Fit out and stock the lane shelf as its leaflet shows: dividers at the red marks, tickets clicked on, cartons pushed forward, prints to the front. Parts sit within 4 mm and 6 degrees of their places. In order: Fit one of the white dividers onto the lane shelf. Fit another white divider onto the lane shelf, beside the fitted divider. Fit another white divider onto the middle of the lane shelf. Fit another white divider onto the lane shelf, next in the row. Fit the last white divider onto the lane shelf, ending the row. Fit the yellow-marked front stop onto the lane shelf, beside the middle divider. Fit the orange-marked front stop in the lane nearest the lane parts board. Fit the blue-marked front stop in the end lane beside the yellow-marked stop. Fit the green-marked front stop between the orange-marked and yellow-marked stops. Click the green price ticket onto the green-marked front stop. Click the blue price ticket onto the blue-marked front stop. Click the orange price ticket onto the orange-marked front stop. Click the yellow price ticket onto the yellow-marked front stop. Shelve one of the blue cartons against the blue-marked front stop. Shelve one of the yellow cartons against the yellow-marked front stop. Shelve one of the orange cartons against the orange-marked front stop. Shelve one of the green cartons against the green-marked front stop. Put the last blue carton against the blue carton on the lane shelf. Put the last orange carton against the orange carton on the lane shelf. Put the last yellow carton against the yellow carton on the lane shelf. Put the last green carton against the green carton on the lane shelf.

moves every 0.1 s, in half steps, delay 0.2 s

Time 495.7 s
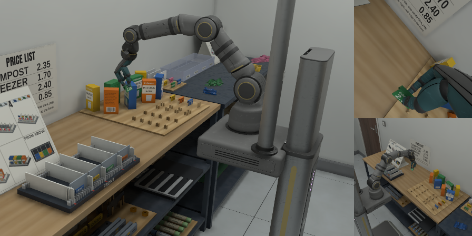C522 R457637674537592488420538546000t513530604i513547605m505537553e535569645

R472502382511500505500
R477502381510500507500t502508497m500501499
R481504381509500508500
R483506382509500510500
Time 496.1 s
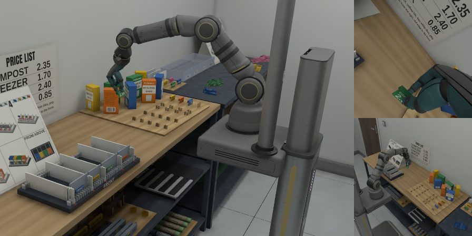C522 R452638655535593493419534548000t513530604i513547605m505537553e534567637

R488510382509500510500
R490512381508500512500
R497516381507500514500
R499518380506498516500
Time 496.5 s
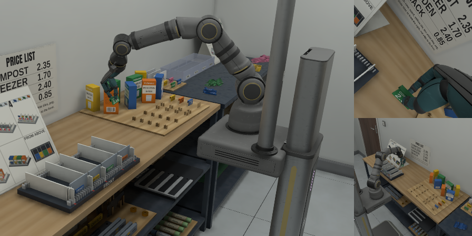C522 R449639637530595498417527549000t513530604i513547605m505538552e534566629

R503522382506498518500
R507524383504498517500
R510530385501498518500
R513536388501496518500
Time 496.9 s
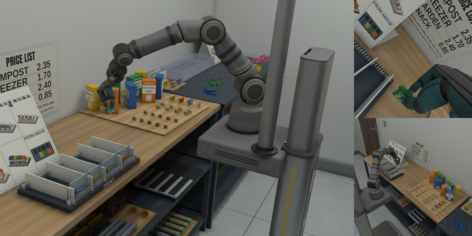C522 R449642618522598501415518550000t513530604i513547605m505538552e536566621

R517544390498496519500
R522550394498496519500
R523554397497496518500
R524556399497496518500
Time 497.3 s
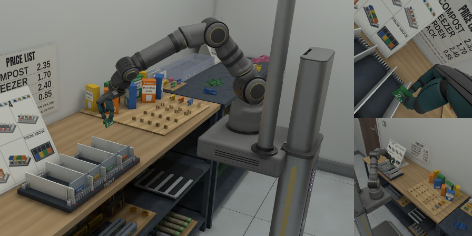C522 R451649601512599502413510548000t513530604i513547605m505538552e537567613

R523556405495496517500
R522550414496496515500
R518542432496496514500
R515530450
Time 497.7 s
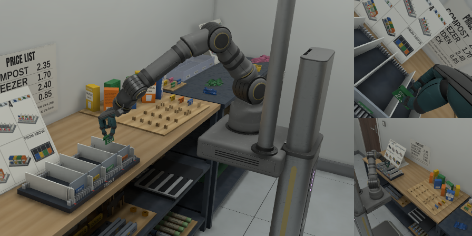C522 R454658585503600500411502546000t513530604i513547605m505538552e538570605

R509518469
hold
R502504496499500502500
R500500500
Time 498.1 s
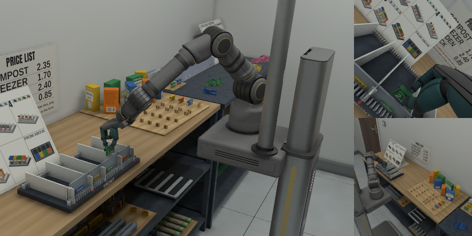C522 R455662579499600499411499545000t513530604i513547605m505538552e539572600

hold
hold
R506506502500496500500
R510514502502494501500
R510522502
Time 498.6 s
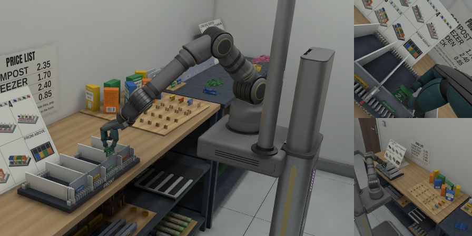C522 R455662578498600499411499545000t513530604i513547605m505538552e539572600

R508524501
R504526502500498500500
R501524503
R493520506
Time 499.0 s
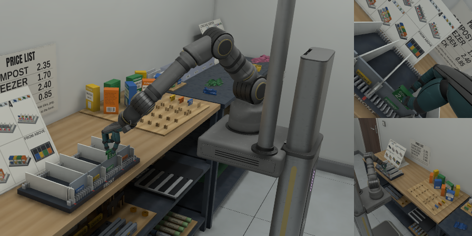C522 R457665578498600500410498543000t513530604i513547605m505538552e539573599

R488512508
R488512508t500508498i501491497
R491514505
R498516504
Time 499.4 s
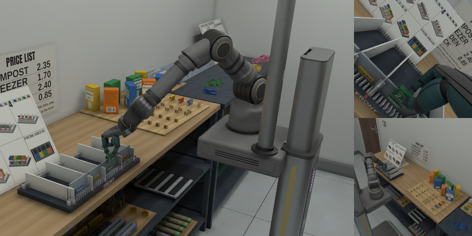C522 R456668579498600500410498543000t513530604i513547605m505538552e538574598

R501512503
hold
hold
hold
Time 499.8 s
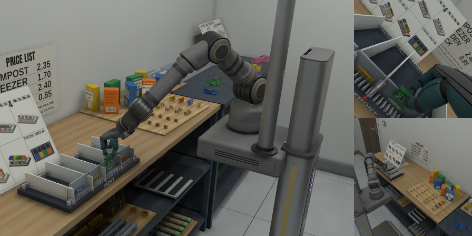C522 R455670579498600500409498542000t513530604i513547605m505538552e537575597

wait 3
R501498503
hold
hold
R501500503
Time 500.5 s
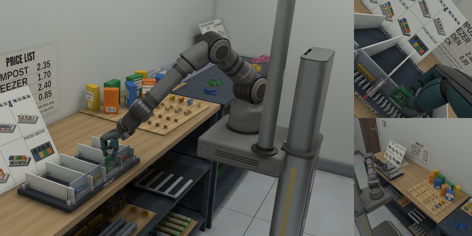C522 R456671579498600500409498542000t513530604i513547605m505538552e537575597

Rt501513496i502488495m500500501
Rt503524489i505476488m500499502
Rt505535480i508466478
R501506503t506537477i509464475
R501512503m500501499
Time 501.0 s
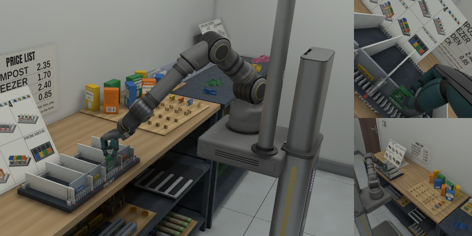C522 R456671579498600500409498543000t513531604i514546605m505537554e537575597

R501516503
R499518502i509464474
R499520502
R499522502
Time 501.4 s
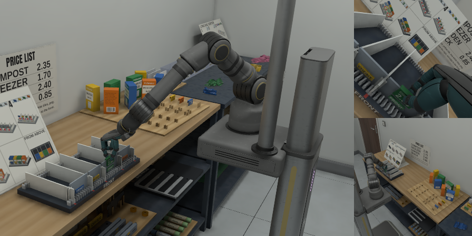C522 R456671579498600500410498543000t513532604i514546605m505538553e537576597

R501522503
R501520503
hold
R501518503
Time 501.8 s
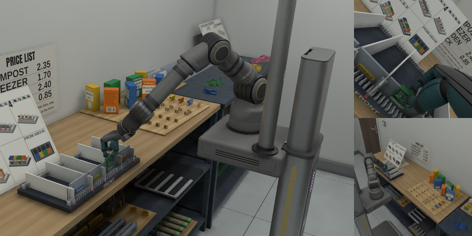C522 R456672579497600500410497543000t513532604i514546605m505538553e537576596

R501510503
R501500503
R501492503
R501488503
R501484503
R501482503
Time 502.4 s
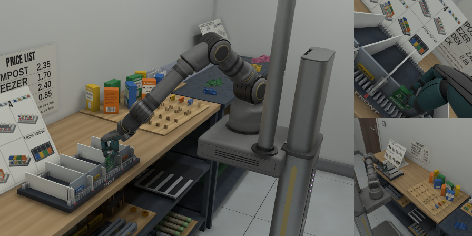C522 R456671579498600500410498543000t513532604i514547605m505538553e537576597

hold
hold
hold
hold
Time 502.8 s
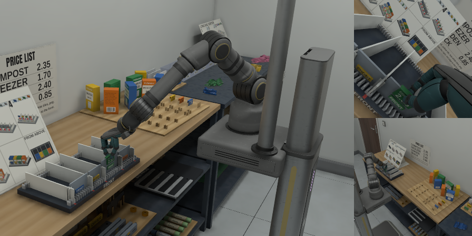C522 R456669580498600500409498542000t513532604i514546605m505538553e538575598

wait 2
R499504502
R499510502
R499514502
R501514503
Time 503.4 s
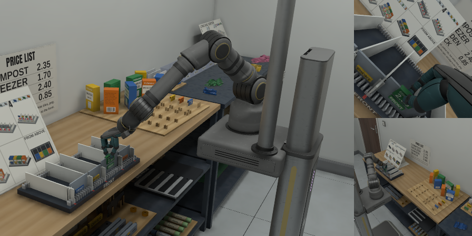C522 R456670579498600500410498543000t513532604i514546605m505538553e537575598

hold
hold
hold
hold
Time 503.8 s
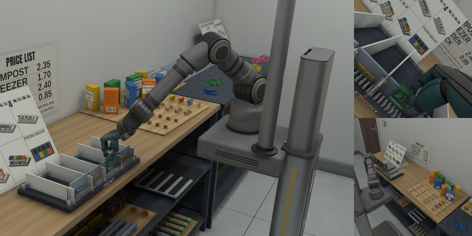C522 R456671579498600500410498543000t513532604i514546605m505538553e537576597

Rt502520491i504480490
Rt499500500i500499500
Rt500499500i500501500
Rt500499500i500501500
Rt500499499i500501499
Rt500498499i500502499
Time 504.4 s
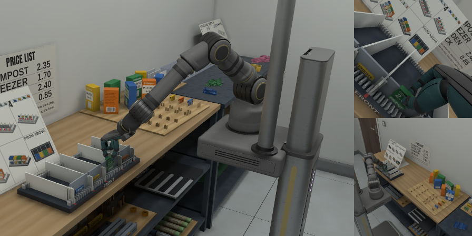C522 R456671579498600500409498542002t513529604i513549606m505538553e537576597

Rt500494500i499506500m500499503
Ri499507500
Rt500497501i500504500m500499506
Ri500501500m500500504
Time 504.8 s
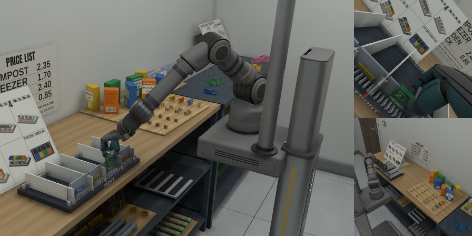C522 R456672580498600500410498543008t513525604i513554605m505537555e537576597

R499490502m500501503
R499476502m500500502
R499462502m500500502
R499456502
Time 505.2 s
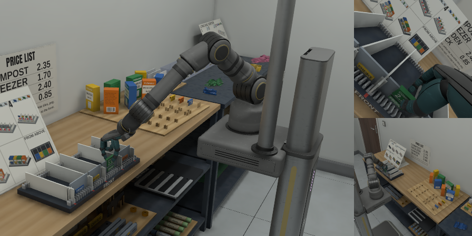C522 R456671579498600500409498542010t513524605i513555605m505537559e537575597

R501460503m500500502
hold
hold
hold
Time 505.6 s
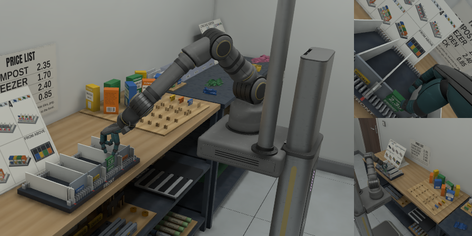C522 R456665580498600500409498542009t513524605i513555605m505537562e539572599

hold
R499498502
hold
R498492510501500498500
R493484525500502496500
R488468554501504492500
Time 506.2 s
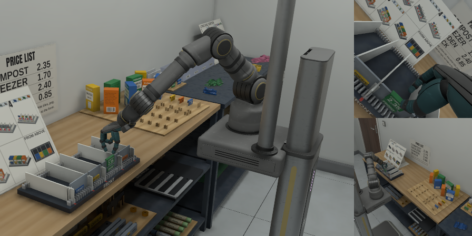C522 R456664580498600500409498542009t513524605i513555605m505537562e539572600

R479452585502506486500
R473438613503506482500
R468426634505508478500
R470422650504508476500
